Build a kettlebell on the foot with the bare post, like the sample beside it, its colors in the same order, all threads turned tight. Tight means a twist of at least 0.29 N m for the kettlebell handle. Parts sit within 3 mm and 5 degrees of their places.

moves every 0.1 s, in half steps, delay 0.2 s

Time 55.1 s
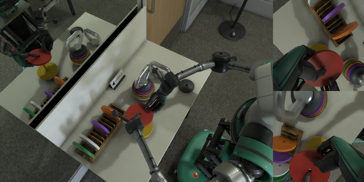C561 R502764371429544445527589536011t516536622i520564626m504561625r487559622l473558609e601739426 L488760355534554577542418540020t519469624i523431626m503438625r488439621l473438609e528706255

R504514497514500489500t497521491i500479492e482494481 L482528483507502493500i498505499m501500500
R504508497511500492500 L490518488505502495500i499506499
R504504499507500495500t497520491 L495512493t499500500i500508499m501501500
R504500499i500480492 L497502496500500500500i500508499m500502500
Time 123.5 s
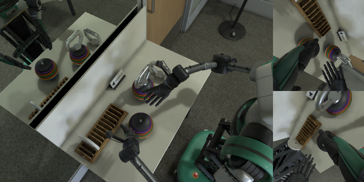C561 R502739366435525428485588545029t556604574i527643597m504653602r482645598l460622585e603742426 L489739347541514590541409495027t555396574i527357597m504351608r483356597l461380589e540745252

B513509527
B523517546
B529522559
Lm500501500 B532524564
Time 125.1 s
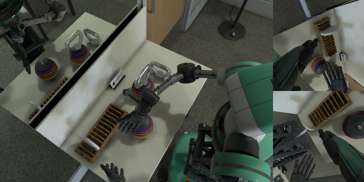C561 R474739326457525413473588539029t556604574i527643597m504653602r482645598l460622585e556742412 L467739305515514598541409506027t555396574i527357597m504350607r483356597l461380589e542745227

hold
hold
Rt502499501i500499502
Rt517483510i499492509m500495505r500493506l500500501
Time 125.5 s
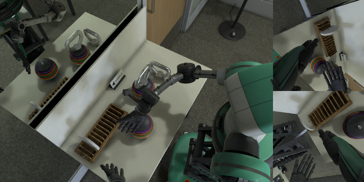C561 R475739326457525413473588539029t556604574i527643597m504653602r482645598l460622585e556742412 L467739305515514598541409507028t555396574i527357597m504350606r483356597l461380589e542745227

Rt521455528i498482517m501482515r502459522l501486511
Rt502428542i498474520m502466520r505414508l510442516
Rt461413539i498475516m502463516r507409465l517421487
Rt442427521m501476508r506445447l515441462
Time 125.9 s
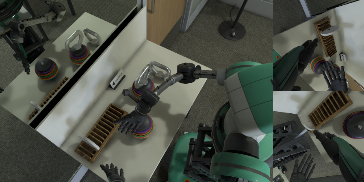C561 R474739326457525413473588539039t572586586i526634606m505646609r483630609l460619590e556742412 L467739305515514598541409507028t555396574i527357597m504350606r483356597l461380589e542745227

Rt453458504i499489505m500487502r502485463l512478464
Rt476481497m500495501l504498482
Rr500500497
Rl501500497
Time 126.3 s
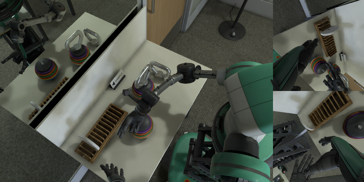C561 R474739326457525413473588539096t519492624i524608623m506608625r490540568l478539564e556742412 L467739305515514598541409507028t555396574i527357597m504350606r483356597l461380589e542745227

hold
hold
Re503518485
Re505532473
R503502506503498504500t500505502i500490502m500495500e511532482 L502502502
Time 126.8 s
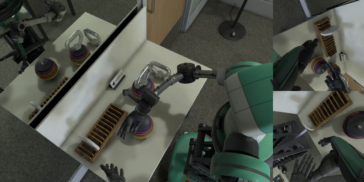C561 R474739326457525413473588539096t515487623i523606624m506607625r490540566l479539560e556743411 L467739305515514598541409507028t555396574i527357597m504350606r483356597l461380589e542745227

R510502520509492513500t500511502i500485502m500489500e516520511 L503508504
R518502543515484524500t500511501i500486501m500488500 L503514506
R527502566521478533500t500512500i500490500m500488500 L505518507
R534496583524474540500t500510500i500490500m500488500 L507516507
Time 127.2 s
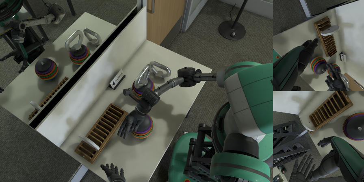C561 R475739328458526413469586540090t515493624i523596626m506601625r490540566l479539560e557747410 L467739305515514598541409506028t555396574i527357597m504350606r483356597l461380589e542745227

R543494598527472544500t500511500i500490500m500488500 L507516505
R549492607529470545500t500511500i500497500m500489500e595494602 L505516505
R552490614529470545500i500496500m500495500e609482601 L505516505
R555488618529470543500t500503500m500497500 L503512506
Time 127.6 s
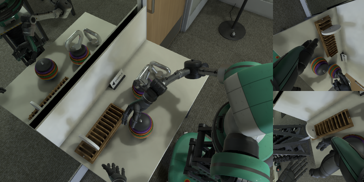C561 R483739347467531411437563545058t515509625i523581626m506583626r490540566l479539560e574749431 L468744307515514598541409507028t555396574i527357597m504350606r483356597l461380589e544747227

R556490620529470543500i500499500m500498500 L503512504
R555492618529470543500t501510499i500495499m500494499r500500498l500500498 L503512504502500500500
R555494618526472542500t500501500i500499500m500499500r500500499l500500499 L505512503
R553496616526474540500i500501500m500502500r500500501 L505510503
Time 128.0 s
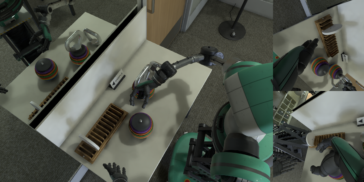C561 R495737371474540412413530539049t515514625i523579626m506578626r490540566l479539560e600742448 L469747308515514598541409506028t555396574i527357597m504350606r483356597l461380589e545748227

R550498611526474538500m500503500r500500501l500500501 L503510504
R547500605523476536500 L503510504
R541502596521478535500 L503510504
R537502585521480533500e552484496 L503508504
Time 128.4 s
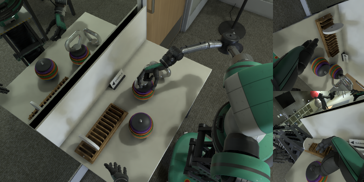C561 R506737394478549416403499525048t515515625i523578626m506578625r490540566l478539559e623728454 L470749308515513598541409506028t555396574i527357597m504350606r483356597l461380589e546749227

R539504586521478533500e537546481 L502508502
R546510601523476536500 L503510504
R553518616526472542500 L503510504500502500500
R554526620527470544500 L503512506
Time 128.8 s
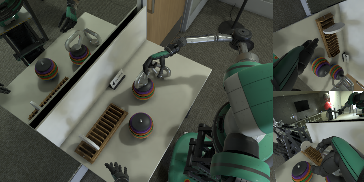C561 R513738413477556420404473509048t515515625i523579626m506578625r490540566l478539560e632733451 L470751309515513598541409506028t555396574i527357597m504350606r483356597l461380589e547750227

R551532616527470546500e477558478 L503512504
R548540611527468546500e465536488 L503514504
R542548604529468547500e451524497 L505514505
R536558593529468547500 L505514505
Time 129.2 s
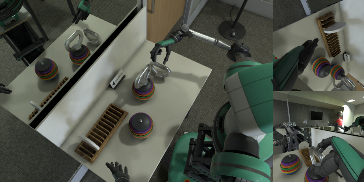C561 R524743438472563427418445484048t515515625i523579626m506578625r490540566l478539560e629746446 L471753310516513598541409505028t555396574i527357597m504350606r483356597l461380589e547751228

R527566578529468545500 L505516505
R517572556526470540500 L503516506
R508570531523474534500e439496501 L503516506502500500500
R499562506517480527500e455500498 L505516503
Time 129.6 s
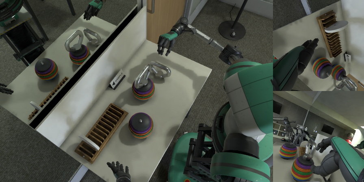C561 R530755457464566434446428457048t515515625i523579626m506578625r490540566l478539560e616748446 L472756311516513598541409505028t555396574i527357597m504350606r483356597l461380589e549752228

R495546495514486518500e469502496 L504512501
R495526493507492507500e481504498
R497506496502496502500
hold
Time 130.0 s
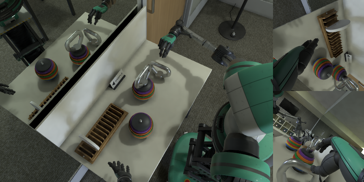C561 R530766459461567437465425444048t515515625i523579626m506578625r490540566l478539560e610748446 L472759312516512598541409505028t555396574i527357597m504350606r483356597l461380589e550753228

hold
R499512496t500502500i500499500
R498526492t500510498i500495499m500496499r500500499l501500499
R497540486t500503500i500497500m500498500r500501500l501500500
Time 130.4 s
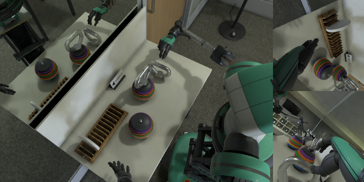C561 R530767459461567436465426443048t515515625i523579626m506578625r490540566l478539560e609749445 L472759312516512598541409505028t555396574i527357597m504350606r483356597l461380589e550753228

R495546483t500507499i500496500m500497500r500500499
R490548478t500497501i500500501m500499501r500500501
R487542476i500501500
R488530478
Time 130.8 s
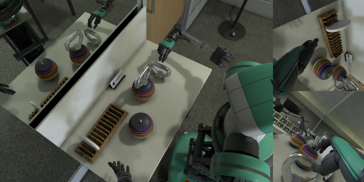C561 R529775456461567436465425443037t515522624i523574625m506575625r490540566l479539559e608752443 L472759312516512598541409505028t555396574i527357597m504350606r483356597l461380589e550753228

R490520481
hold
hold
R500500500
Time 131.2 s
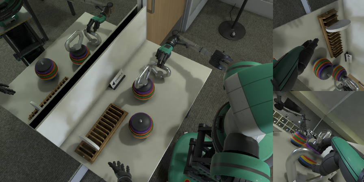C561 R527781452461567436465426443042t515519625i523576625m506575626r490540566l479539560e608754441 L472759312516512598541409505028t555396574i527357597m504350606r483356597l461380589e550753228

hold
Rt500504500i500497500m500497500
Rt500506500i500495500m500495500
Rt500506500i500495500m500494500
Rt500505500i500495500m500494500
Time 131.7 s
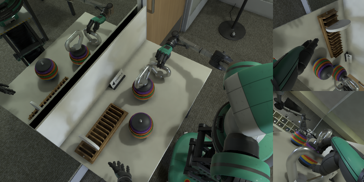C561 R526781452461567436465426443038t515520625i523574625m506573626r490540566l479539560e608754441 L472759312516512598541409505028t555396574i527357597m504350606r483356597l461380589e550753228

Rt500505500i500495500m500494500
Rt500505500i500495500m500494500
Rt500505500i500495500m500499500
Rt500506498i500497499m500496498r500500499
